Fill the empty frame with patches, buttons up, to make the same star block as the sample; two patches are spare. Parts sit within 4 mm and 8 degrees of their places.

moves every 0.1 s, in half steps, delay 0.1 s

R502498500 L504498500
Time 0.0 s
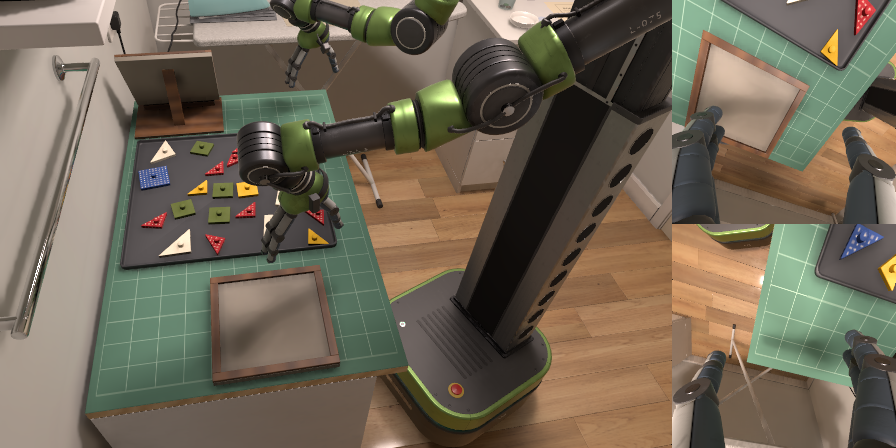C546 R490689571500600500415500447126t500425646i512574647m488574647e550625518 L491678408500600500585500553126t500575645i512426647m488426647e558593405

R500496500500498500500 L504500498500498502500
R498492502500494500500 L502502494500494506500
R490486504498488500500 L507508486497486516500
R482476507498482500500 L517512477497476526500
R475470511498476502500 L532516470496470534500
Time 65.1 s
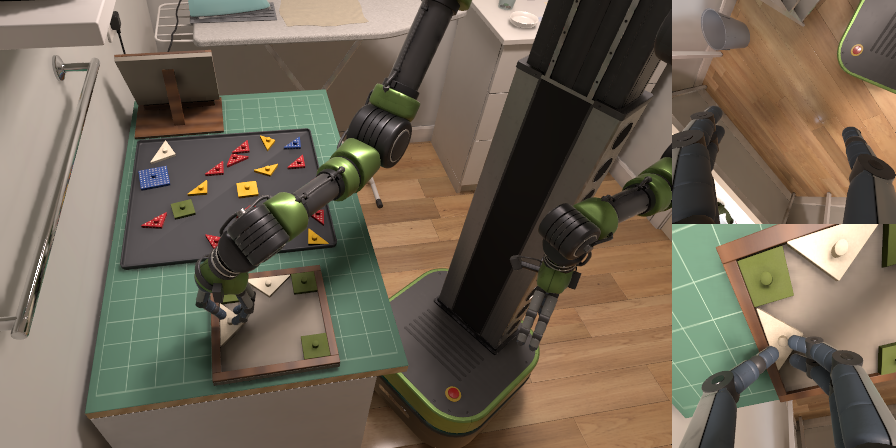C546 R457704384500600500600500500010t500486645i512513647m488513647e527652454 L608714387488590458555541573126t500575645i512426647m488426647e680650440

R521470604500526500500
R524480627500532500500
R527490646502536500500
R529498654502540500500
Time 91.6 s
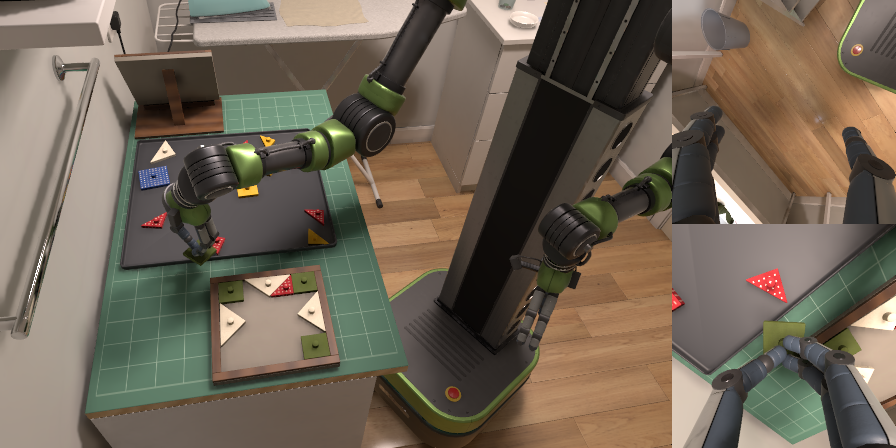C546 R439699412500600501595500469000t500494645i512508647m488504646e521654462 L608714387488590458555541573126t500575645i512426647m488426647e680650440

R577498344498436500500
R574500347498438502500t500503499
R571504353498442502500i500496498m500498499
R566510368498448500500
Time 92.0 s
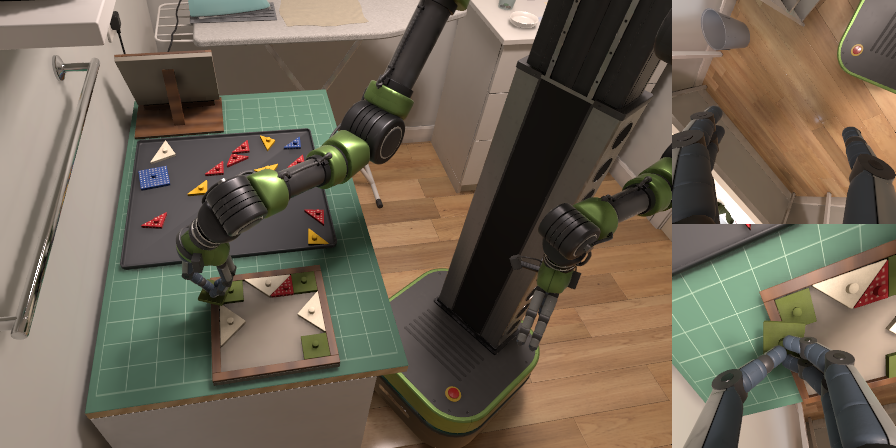C546 R451699388500600501600500503000t500494645i512508647m488504646e524651453 L608714387488590458555541573126t500575645i512426647m488426647e680650440

R559514385498456500500
R546518409498466500500
R536518432498474500500
R523514456498482500500
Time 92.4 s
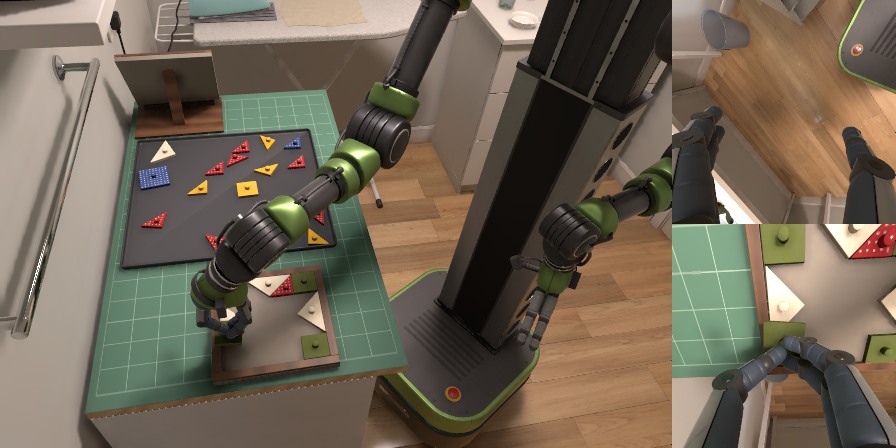C546 R460702369500600501596500527000t500494645i512508647m488504646e525646445 L608715387488590458555541573126t500575645i512426647m488426647e680650440

R515510474
hold
hold
hold
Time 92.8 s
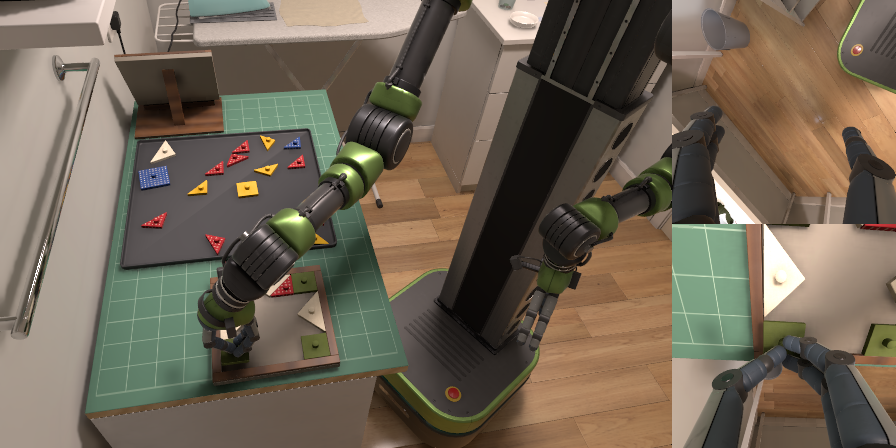C546 R462703365500600500595500532000t500494645i512508647m488504646e525645443 L608714387488590458555541573126t500575645i512426647m488426647e680650440

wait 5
R499498504
hold
hold
R502508502500498500500
R504516501500496500500
R504522501
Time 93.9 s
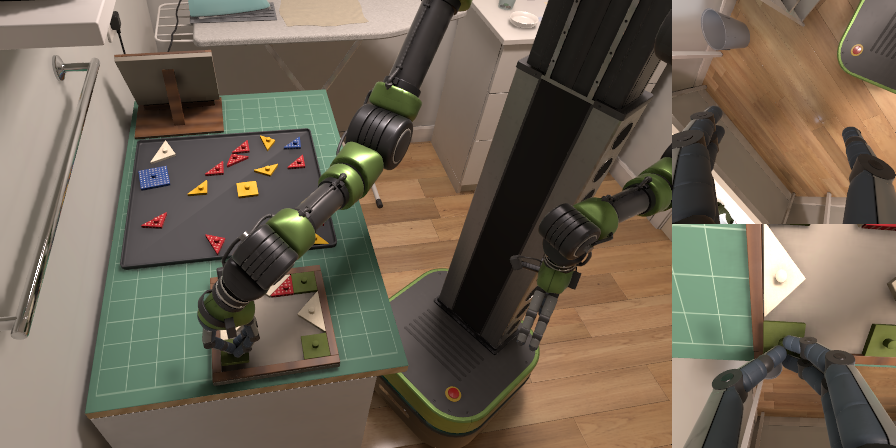C546 R462704365500600500594500533000t500494645i512508647m488504646e525645444 L608714387488590458555541573126t500575645i512426647m488426647e680650440

R502522500
R498518500
R496512499
R494508497
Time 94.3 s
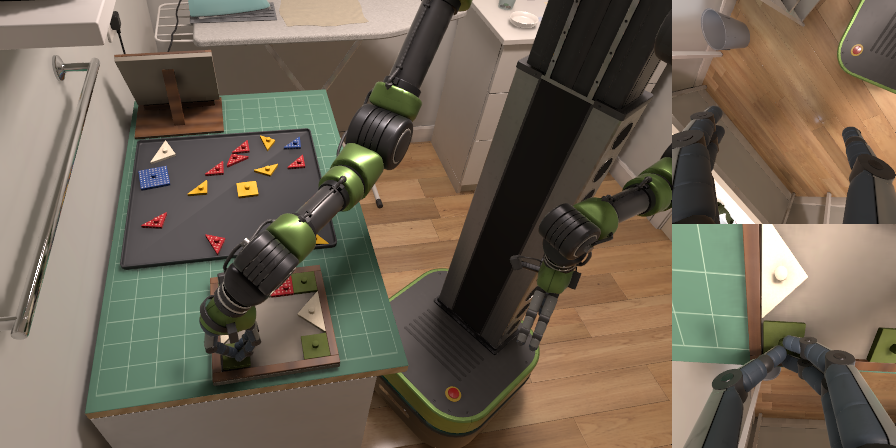C546 R462708365500600500594500534000t500494645i512508647m488504646e525645443 L608714387488590458555541573126t500575645i512426647m488426647e680650440

R496506499
Rt500500499i500499499m500501500
Rt500496500i500502499m500505500
Rt500492501i500505500m500508501
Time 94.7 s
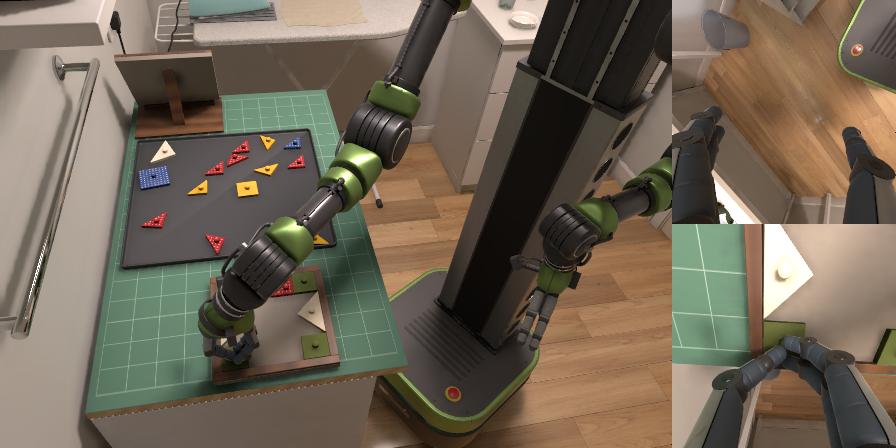C546 R462709364500600500594500534000t500494645i512508647m488504646e525644443 L608714387488590458555541573126t500575645i512426647m488426647e680650440

R502500502t500492501m500508501
hold
Rt500498500i500502500
hold
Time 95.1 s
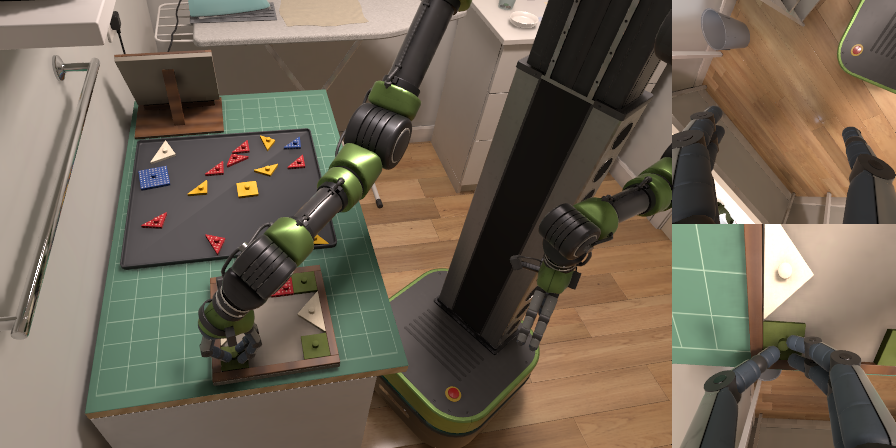C546 R462709364500600500594500534010t500486646i512512647m488513647e525644443 L608714387488590458555541573126t500575645i512426647m488426647e680650440

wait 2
R500486502
R500474502
R496462509500502502500
R490456520500504500500
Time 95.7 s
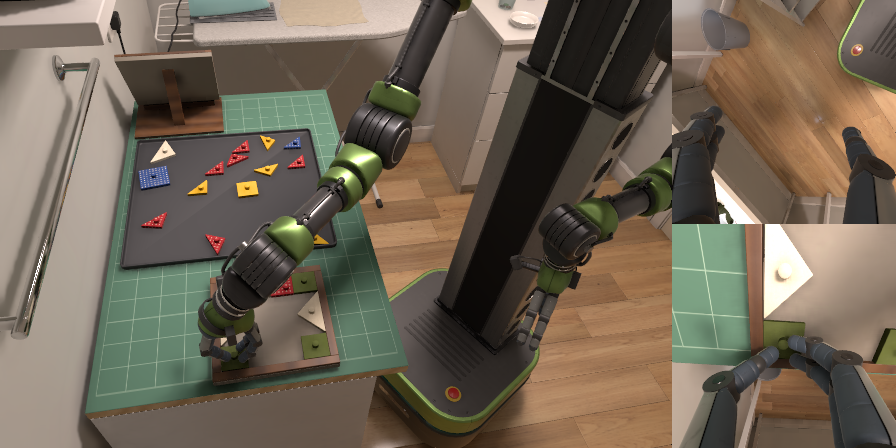C546 R462707364500600500594500534010t500486646i512513647m488513647e525644443 L608714387488590458555541573126t500575645i512426647m488426647e680650440

R474456542500510500500
R457460565500514500500
R439472592500522500500
R425480614500526500500
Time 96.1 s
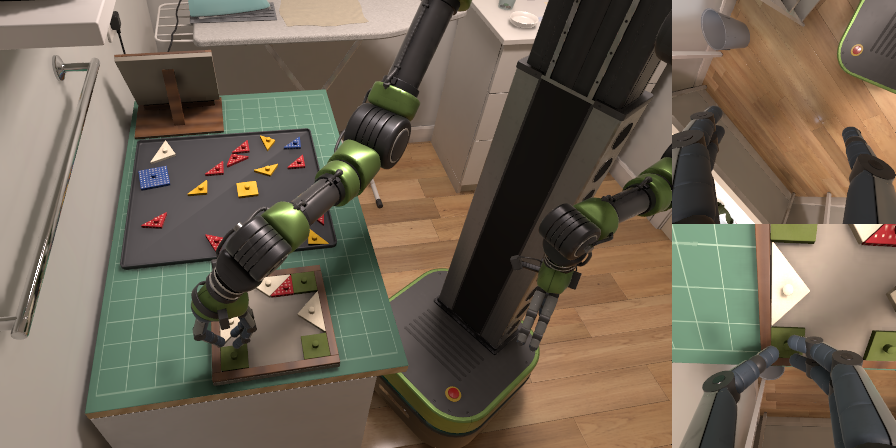C546 R457701371500600500596500529010t500486646i512513647m488513647e524647448 L608715387488590458555541573126t500575645i512426647m488426647e680650440

R416490630500532500500
R408494637500534500500
R408498641502534500500
R408498641502534500500
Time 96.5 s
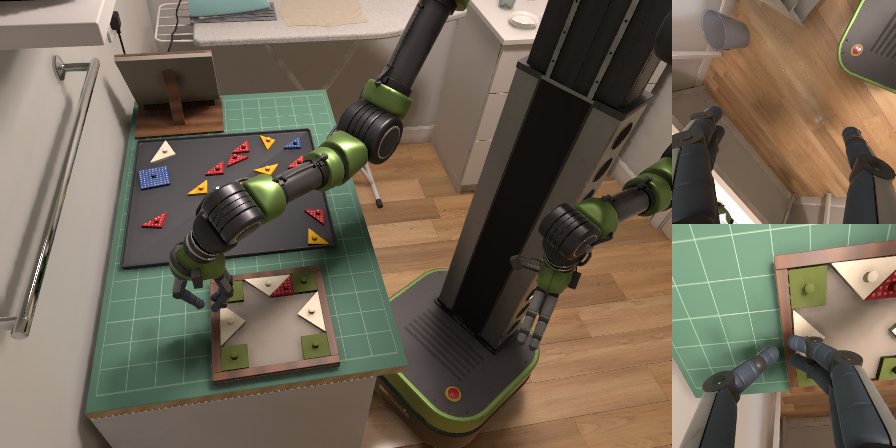C546 R444699390500600499599500512010t500486646i512513647m488513647e520651457 L608714387488590458555541573126t500575645i512426647m488426647e680650440

R408500641502534500500
R408500641500536500500
R408506641500536500500
R408516639500536500500
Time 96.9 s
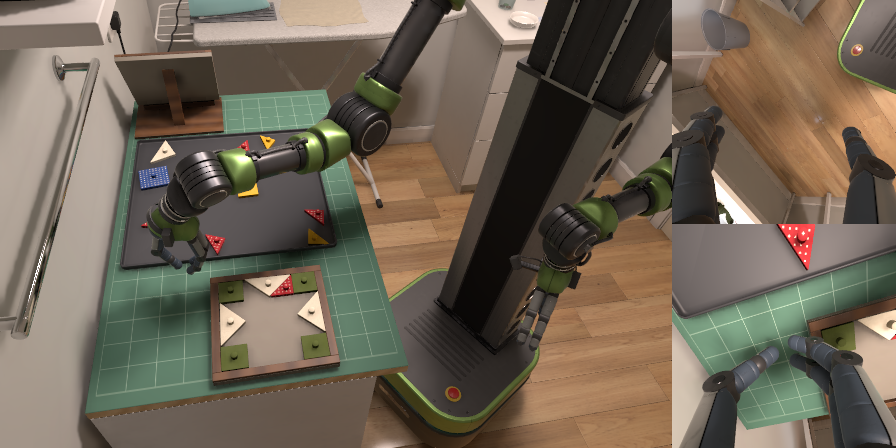C546 R429699412500600500600500493010t500486646i512513647m488513647e514651464 L608714387488590458555541573126t500575645i512426647m488426647e680650440

R410526637502534500500
R413532632502532500500
R422530619502528502500
R433526603500526502500
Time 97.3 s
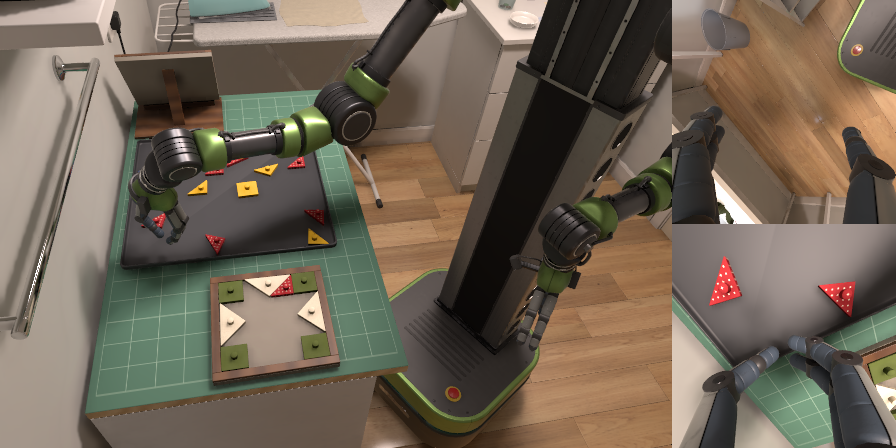C546 R414703434501600500597499475010t500486646i512513647m488513647e507649470 L608714387488590458555542573126t500575645i512426647m488426647e680650440

R448522582500520502500
R461518564500516502500
R476514542
R485510526502506500500
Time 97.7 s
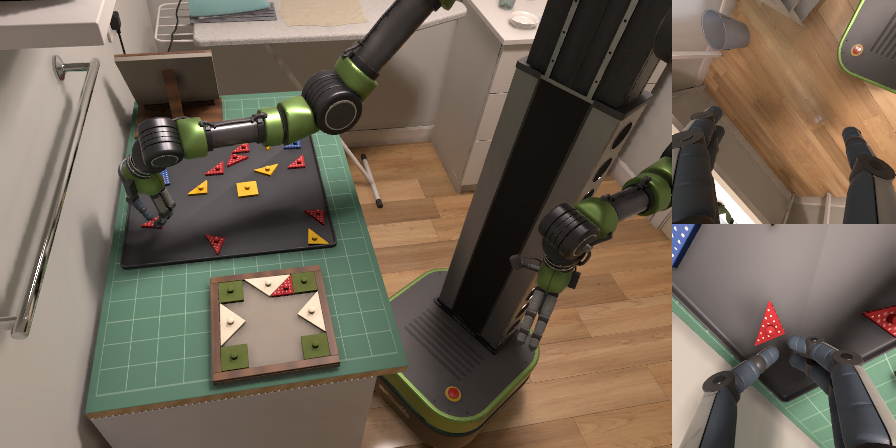C546 R406707447500600499593500464010t500486646i512513647m488513647e502646473 L608714387488590458555542573126t500575645i512426647m488426647e680650440

hold
hold
hold
hold
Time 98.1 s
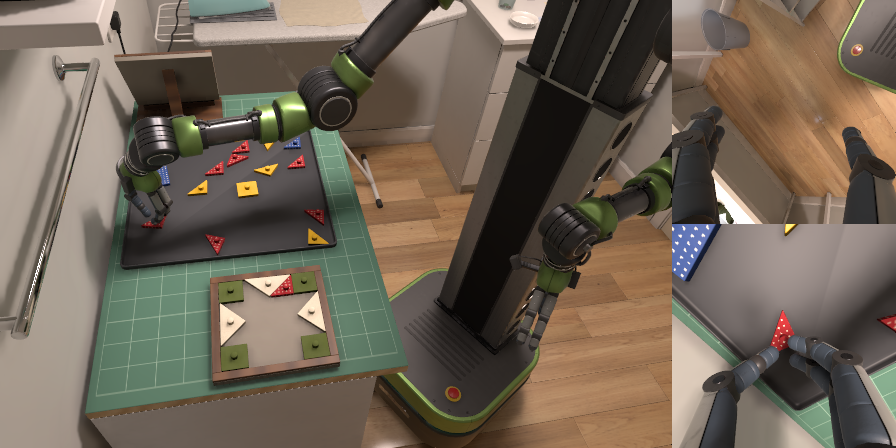C546 R404708449500600500593500463010t500486646i512513647m488513647e500645473 L608714387488590458555541573126t500575645i512426647m488426647e680650440

hold
hold
R504498501
R504498499
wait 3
R504504501
R506512501
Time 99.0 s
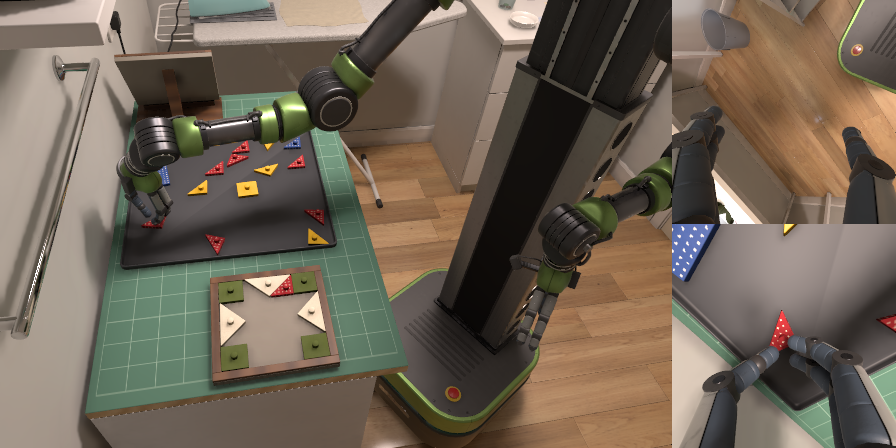C546 R404708449500600500593500463010t500486646i512513647m488513647e501645473 L608714387488590458555541573126t500575645i512426647m488426647e680650440

R506516501
R504514501
hold
hold
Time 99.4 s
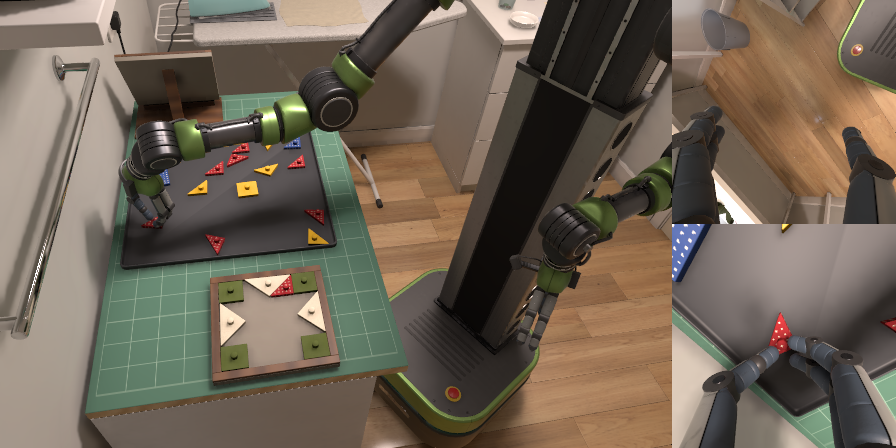C546 R405711449500600500593500463010t500486646i512513647m488513647e501645473 L608714387488590458555541573126t500575645i512426647m488426647e680650440

hold
R502498500t500505500i500496500m500495500
Ri500495500m500494500
Rt500505500i500495500
Rt500506500i500495500m500494500
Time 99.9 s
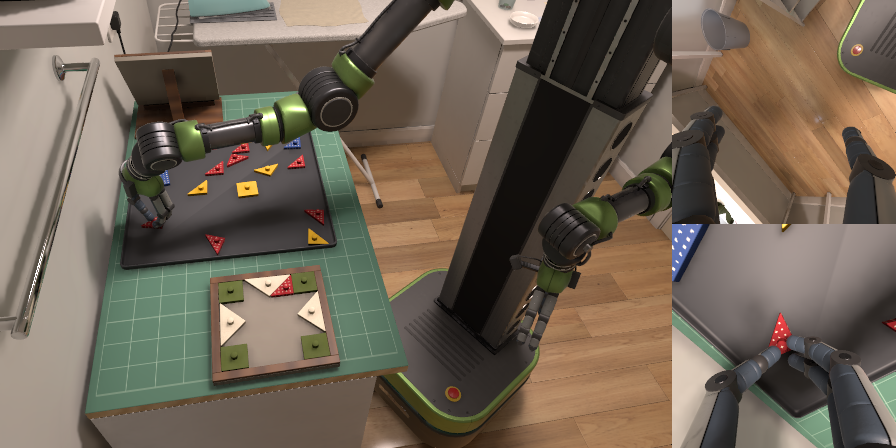C546 R405711449500600500593500463003t500490646i512510647m488509647e501645473 L608714387488590458555541573126t500575645i512426647m488426647e680650440

Rt500503500i500497500m500498500
Rt500503498i500497498m500497498
Rt500503498i500497498m500498498
Rt500505497i500495498m500496498
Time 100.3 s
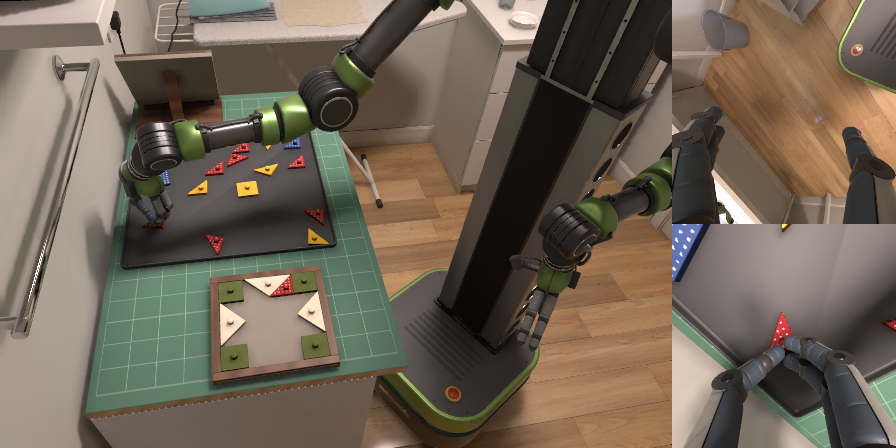C546 R405711449500600500593500463000t500493645i512507647m488505646e501645473 L608714387488590458555541573126t500575645i512426647m488426647e680650440

Rt500504499
hold
Rm500498500
R502496500
R502488500
R502474500
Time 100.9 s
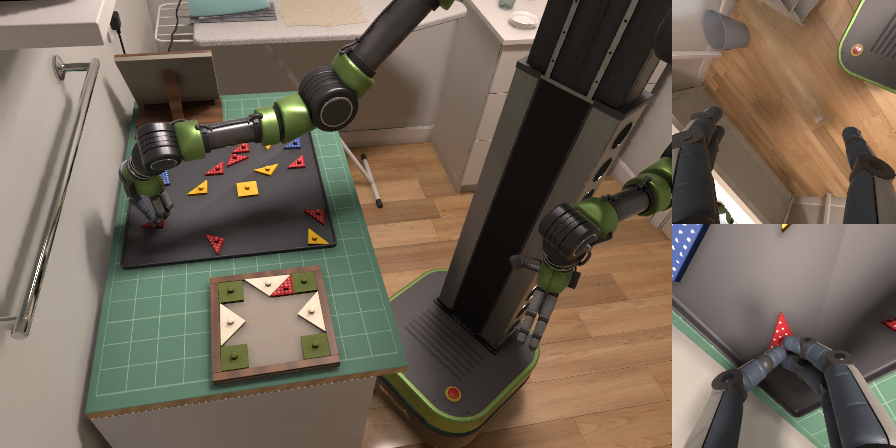C546 R405711449500600500593500463000t500494645i512507647m488503646e501645473 L608714387488590458555541573126t500575645i512426647m488426647e680650440

R502456500
R502448500
R502448500
R502460500
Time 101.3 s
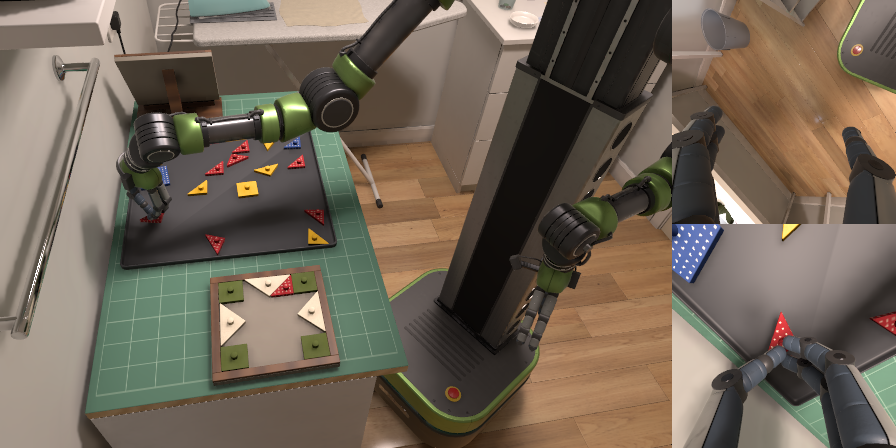C546 R405704449500600500593500463000t500494645i512507647m488503646e502646474 L608714387488590458555542573126t500575645i512426647m488426647e680650440

hold
hold
hold
hold
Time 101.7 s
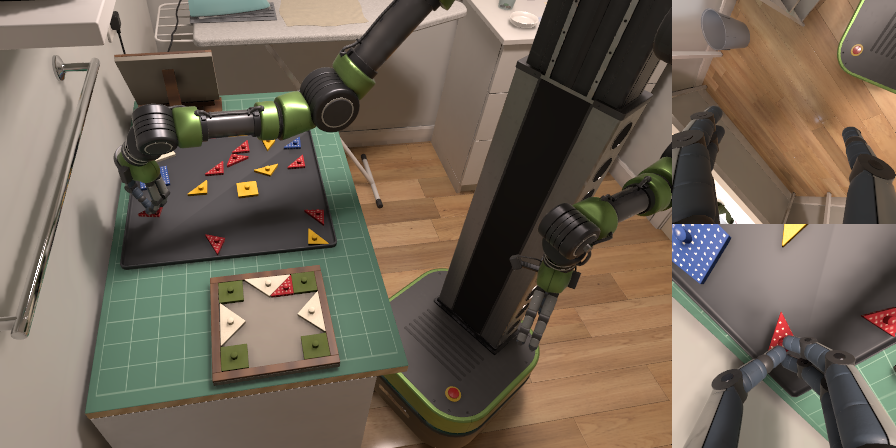C546 R405701449500600500593500463000t500494645i512507647m488503646e501646474 L608714387488590458555541573126t500575645i512426647m488426647e680650440

R507488493
R516482483
R534482460500498500500
R553488437500496500500
R575494409500494500500
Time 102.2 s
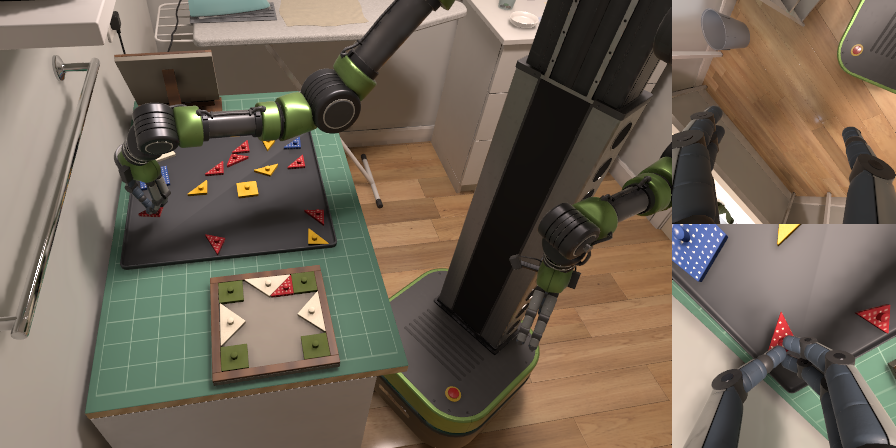C546 R407699445500600500593500463000t500494645i512507647m488503646e504647472 L608714387488590458555542573126t500575645i512426647m488426647e680650440

R591498387500492500500
R602498371500490500500
R609498366500490500500
R612498363500488500500
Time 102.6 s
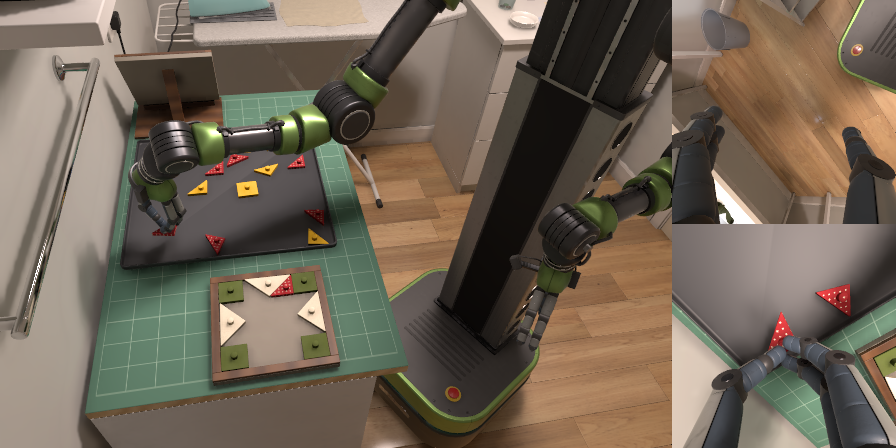C546 R421699428500600500594500467000t500494645i512507647m488503646e512651466 L608714387488590458555541573126t500575645i512426647m488426647e680650440

R612498363500488500500
R612498363498488500500
R610498362498488500500
R607500366498490498500
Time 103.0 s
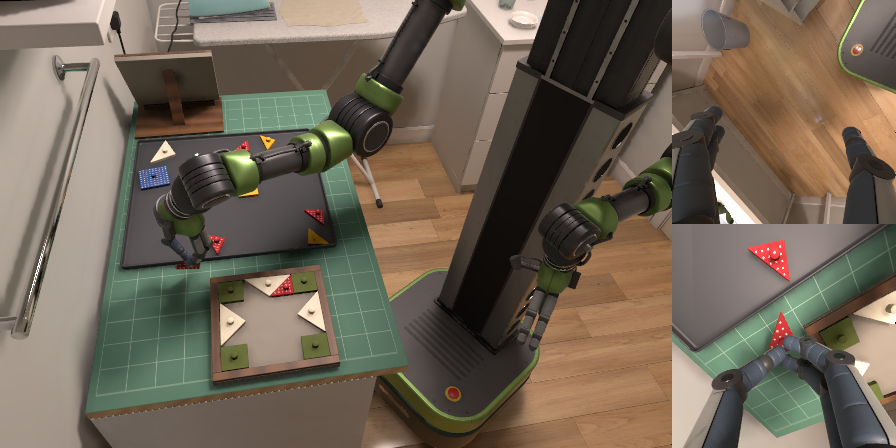C546 R438699406499600500596501473000t500494645i512507647m488503646e520651458 L608714387488590458555541573126t500575645i512426647m488426647e680650440

R604504371500490498500
R594510384500490500500
R585516398500492500500
R567518419498494500500
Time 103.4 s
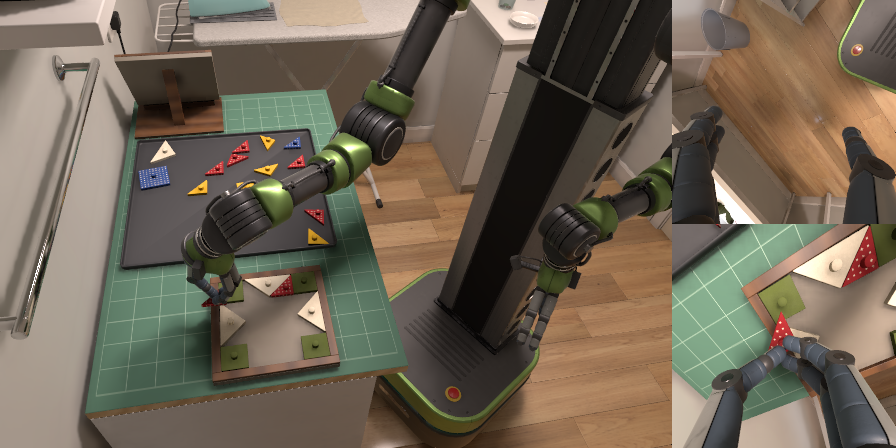C546 R454700386500600501598501479000t500494645i512507647m488503646e525649449 L608714387488590458555541573126t500575645i512426647m488426647e680650440

R550518440498494500500
R534514462
R521510478
hold
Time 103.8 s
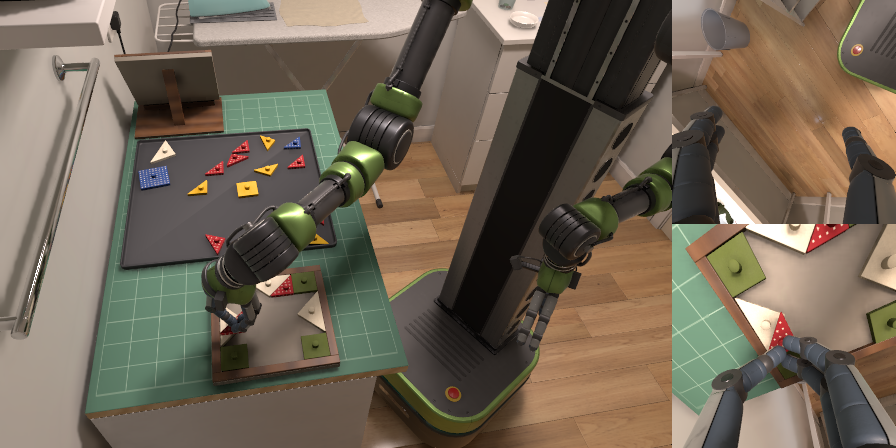C546 R462703376500600500598500482000t500494645i512507647m488503646e526647445 L608714387488590458555541573126t500575645i512426647m488426647e680650440

hold
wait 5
R499498504
hold
hold
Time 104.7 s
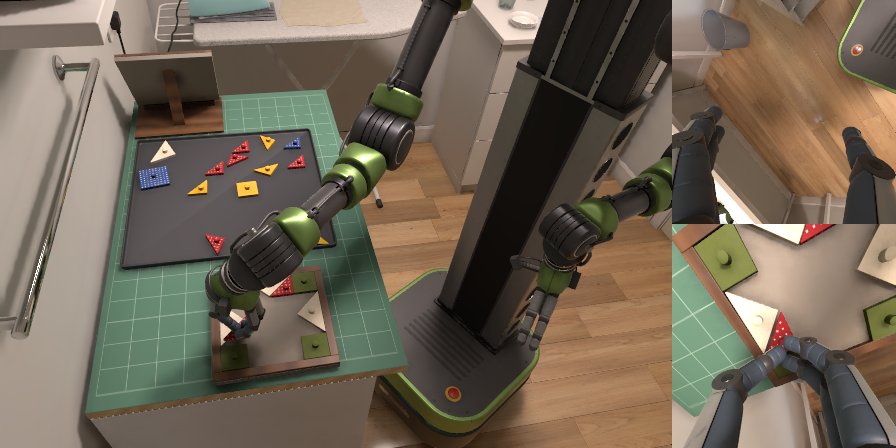C546 R463703375500600500598500482000t500494645i512507647m488503646e527647445 L608714387488590458555541573126t500575645i512426647m488426647e680650440

hold
R502508502
R504516501
R504522501
R502522500
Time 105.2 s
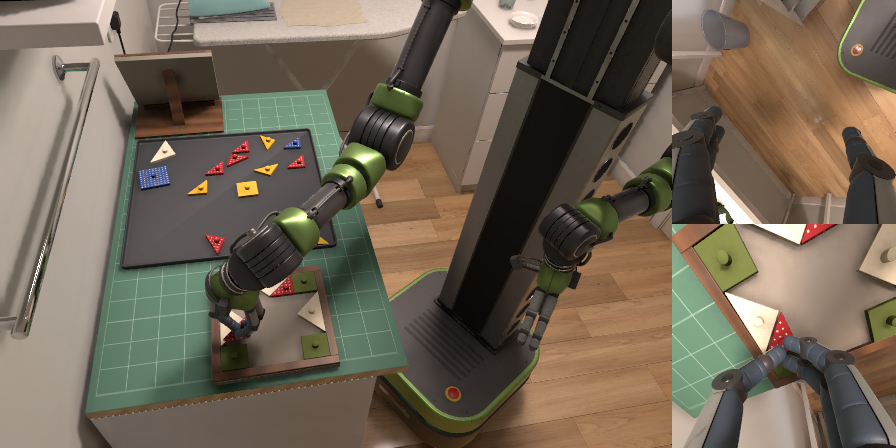C546 R463705375500600500598500482000t500494645i512507647m488503646e527647445 L608714387488590458555541573126t500575645i512426647m488426647e680650440

R496518499
R493514497
R493510497
R494508497500500500500
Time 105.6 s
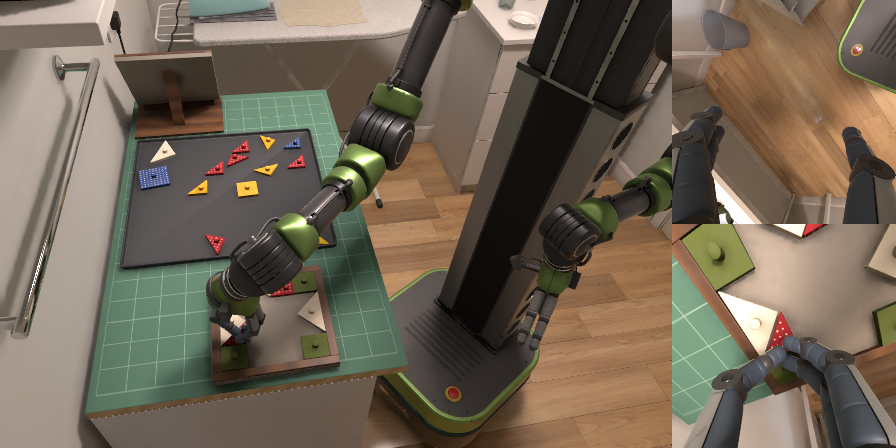C546 R462708374500600500598500482000t500494645i512507647m488503646e526646444 L608714387488590458555541573126t500575645i512426647m488426647e680650440

Rt500501499i500498499m500501500
Rt500496500i500502499m500506500
Rt500493501i500505500m500509501
Rt500492500i500506500
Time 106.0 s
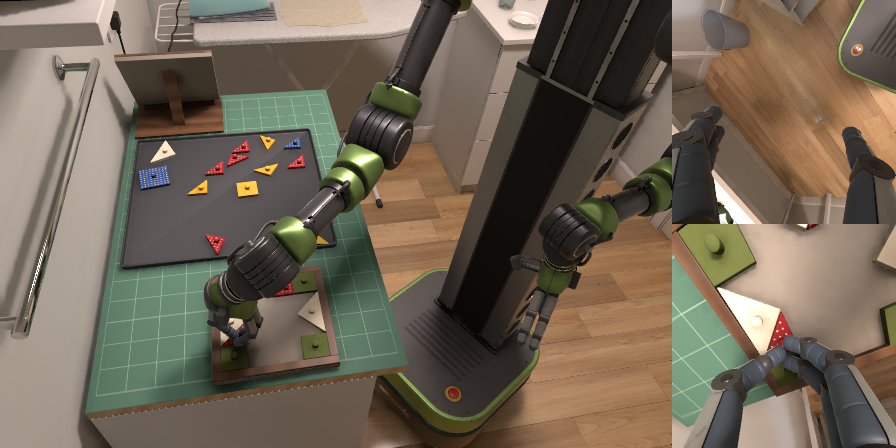C546 R462709374500600500598500482000t500492645i512508646m488506646e525645443 L608714387488590458555541573126t500575645i512426647m488426647e680650440

Rt500495500
Ri500502500
hold
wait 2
R502486502
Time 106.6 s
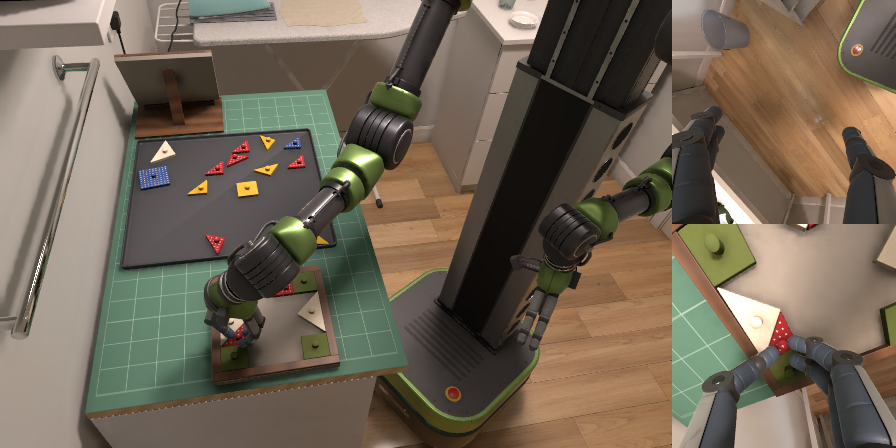C546 R462709374500600500598500482010t500486645i512513646m488512647e525645443 L608714387488590458555541573126t500575645i512426647m488426647e680650440

R501474504
R498462512500502500500
R495456526500504500500
R488456553500512500500
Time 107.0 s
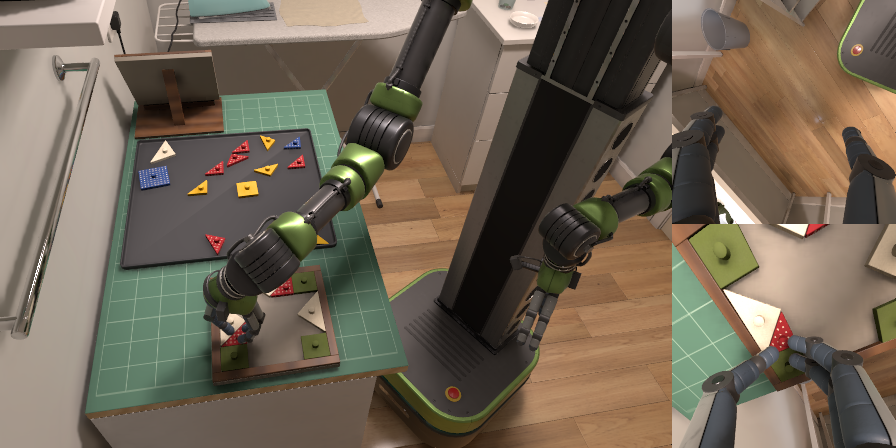C546 R462704375500600500598500481010t500486645i512513646m488512647e526646445 L608714387488590458555541573126t500575645i512426647m488426647e680650440

R480460582500518500500
R471472621500528500500
R463482648500534500500
R458490667500540500500
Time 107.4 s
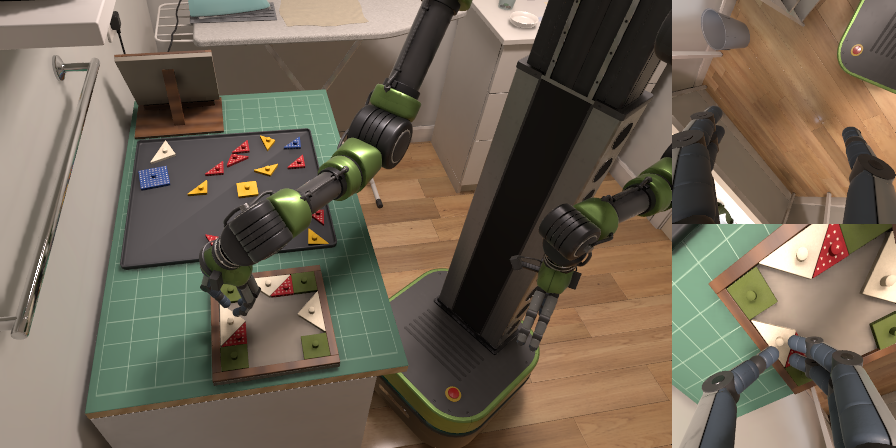C546 R457699391500600500595500469010t500486645i512513646m488512647e527652454 L608715387488590458555541573126t500575645i512426647m488426647e680650440

R456496675500544500500
R457498679500546498500
R457500681502548498500
R457500681502550500500
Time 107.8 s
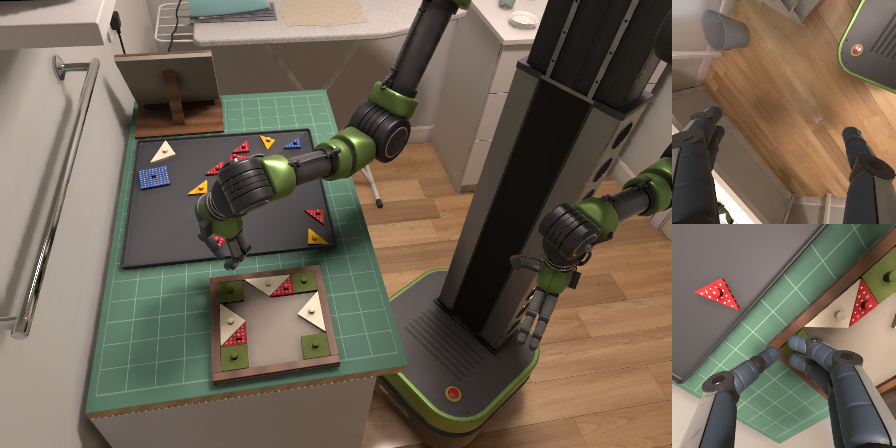C546 R450699419500600499585499447010t500486645i512513646m488512647e528659467 L608714387488590458555541573126t500575645i512426647m488426647e680650440

R457500681502552500500
R457498681502552500500
R457500681502554500500
R457508679502554500500
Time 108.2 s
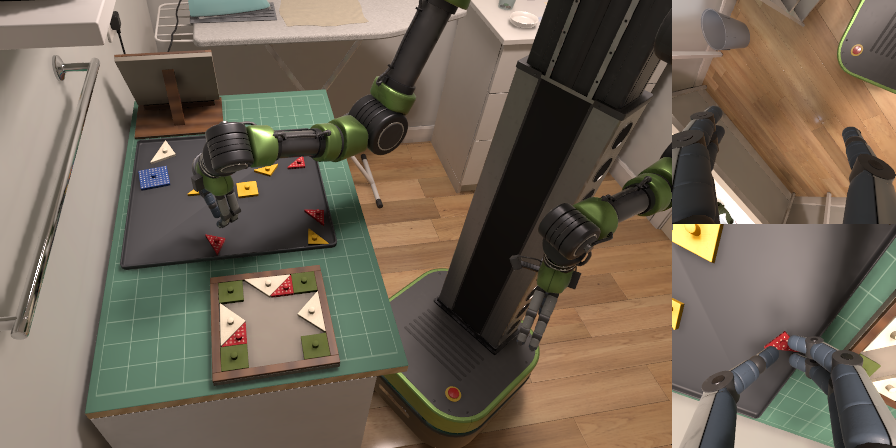C546 R443699447500600499566500425010t500486645i512513646m488512647e527661477 L608714387488590458555541573126t500575645i512426647m488426647e680650440

R457518679502554500500
R458526675502552500500
R459532667502550500500
R464530652502546500500
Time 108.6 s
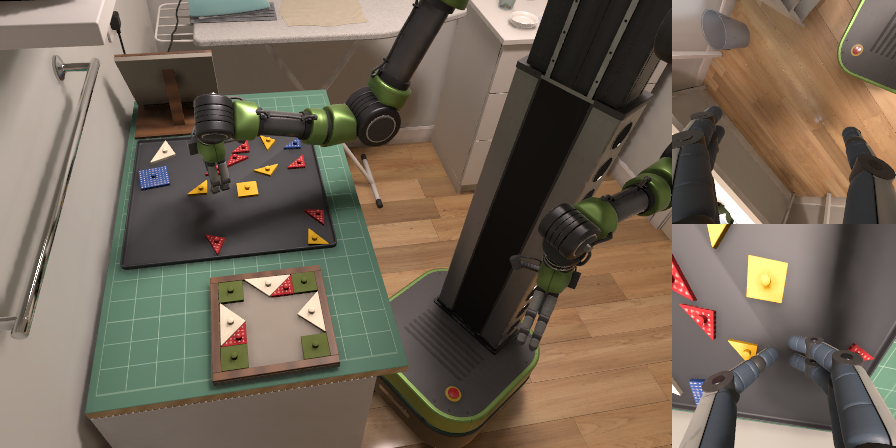C546 R436703475500600500542500409010t500486645i512513646m488512647e524662485 L608714387488590458555541573126t500575645i512426647m488426647e680650440

R468528632502540500500
R475522607502532500500
R482520580500524500500
R490514553500516500500
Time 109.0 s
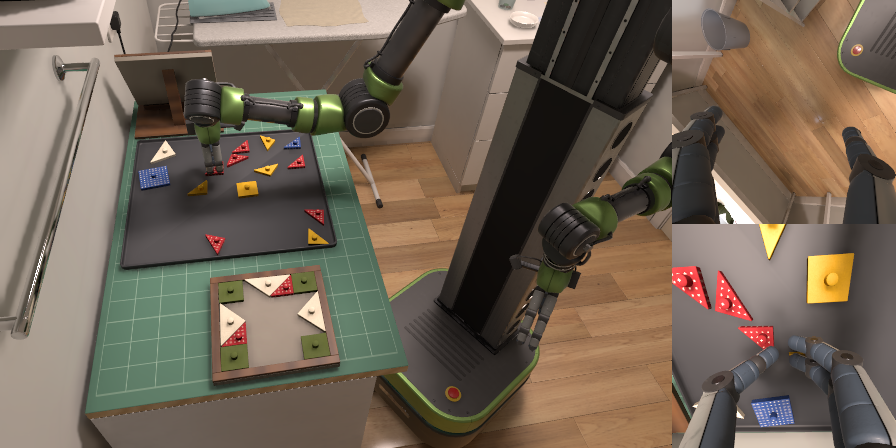C546 R431707494500600500523500403010t500486645i512513646m488512647e520660490 L608714387488590458555542573126t500575645i512426647m488426647e680650440

R494508531
hold
hold
R502500502
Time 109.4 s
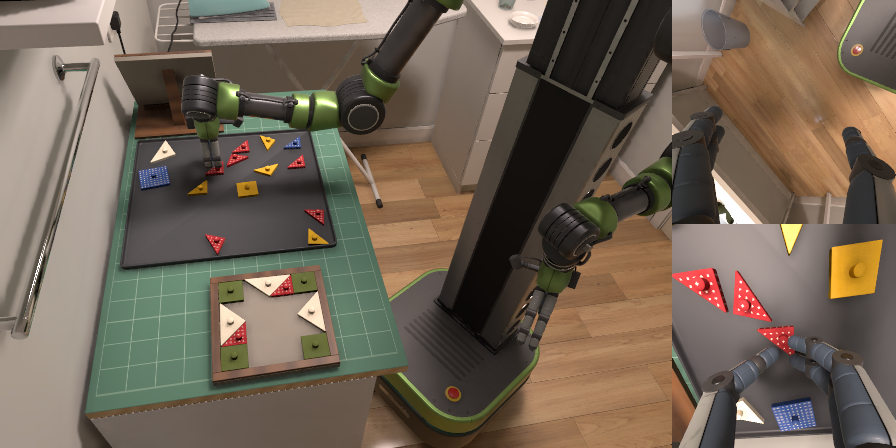C546 R430708498501600500520500402010t500486645i512513646m488512647e519660491 L608714387488590458555541573126t500575645i512426647m488426647e680650440

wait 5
R504498499
hold
hold
R502498498
hold
hold
R504504501
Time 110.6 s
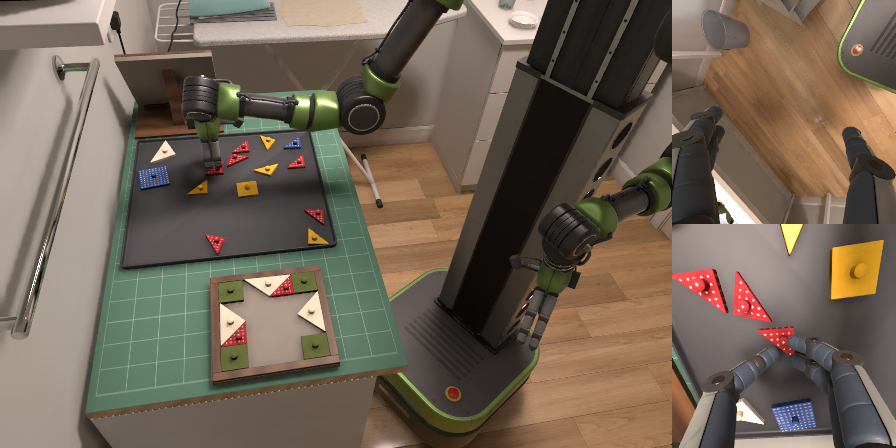C546 R430708497500600500520500402010t500486645i512513646m488512647e519660491 L608714387488590458555541573126t500575645i512426647m488426647e680650440

R504512501
R506516501
R504514501
hold
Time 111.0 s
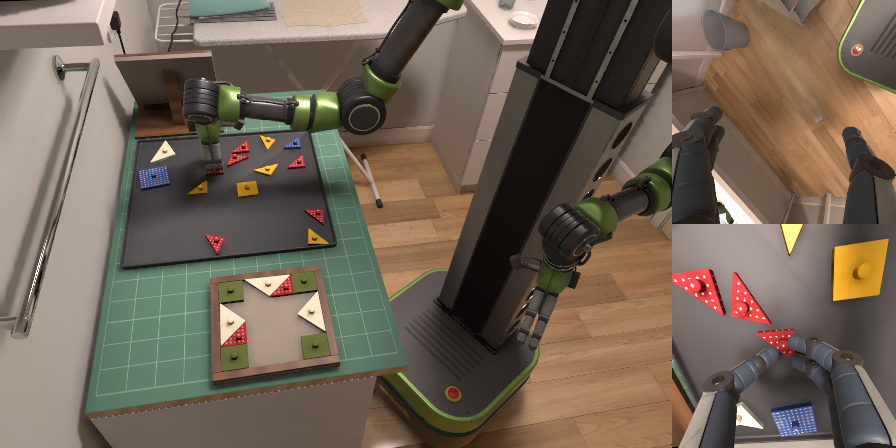C546 R431711497501600500520500402010t500486645i512513646m488512647e520660491 L608714387488590458555541573126t500575645i512426647m488426647e680650440

hold
hold
Rt500504500i500496500m500495499
Ri500495500m500494499
Rt500504500
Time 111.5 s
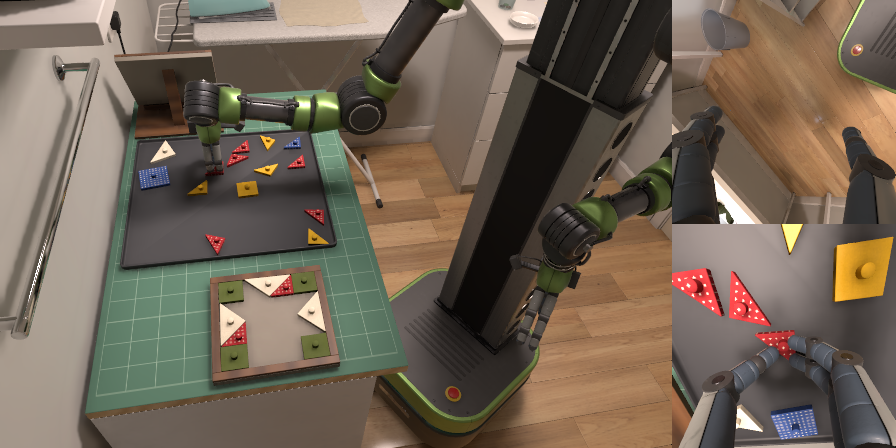C546 R431711497500600500520500402007t500487645i512511647m488511647e520660491 L608714387488590458555541573126t500575645i512426647m488426647e680650440

Rt500504500i500495500m500495500
Rt500504500i500495500
Rt500505500
Rt500502499i500498499m500499499
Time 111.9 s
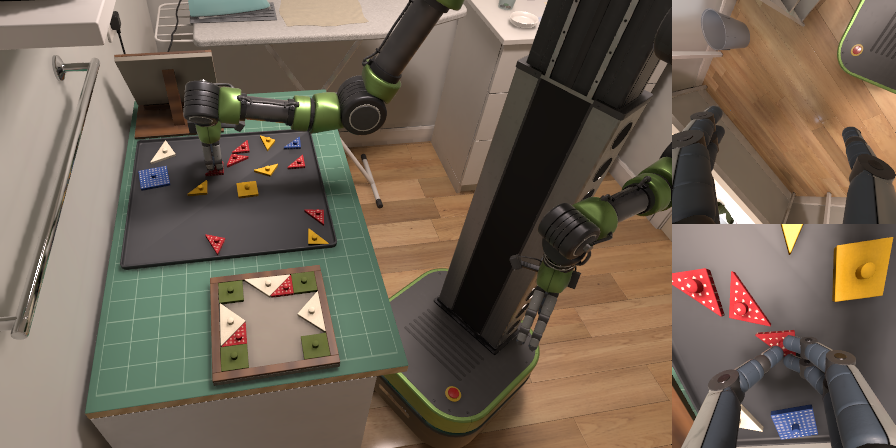C546 R431711497500600500520500402000t500491646i512507647m488505647e520660491 L608714387488590458555542573126t500575645i512426647m488426647e680650440

Rt500503498i500497498m500499499
Rm500499499
Rt500504498i500495498m500497499
Rt500503499
R502496500
R502488500i500495498
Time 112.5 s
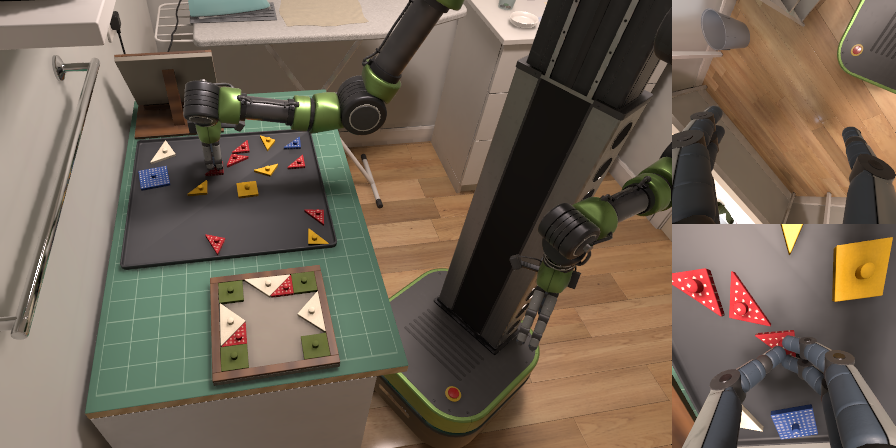C546 R431711497500600500520500402000t500493644i512507647m488503646e520660491 L608714387488590458555541573126t500575645i512426647m488426647e680650440

R502474500
R502456500
R502448500
R502450498
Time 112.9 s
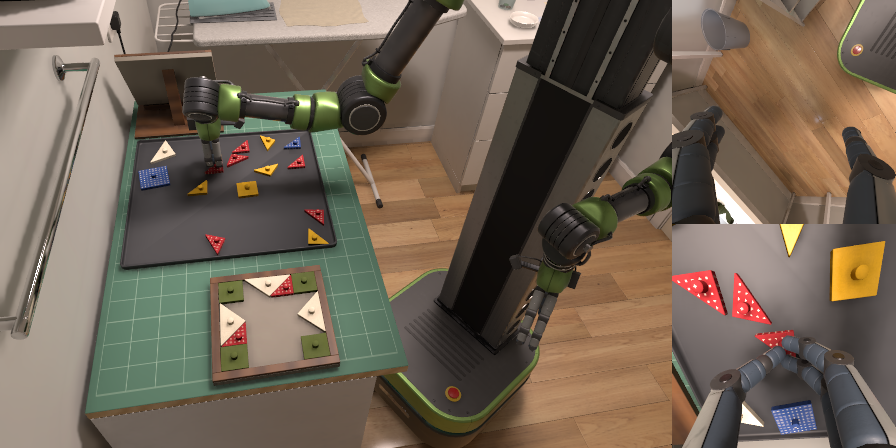C546 R431707497500600500520500402000t500493645i512506647m488503646e519660491 L608714387488590458555541573126t500575645i512426647m488426647e680650440

R502462500
R502476500
hold
hold
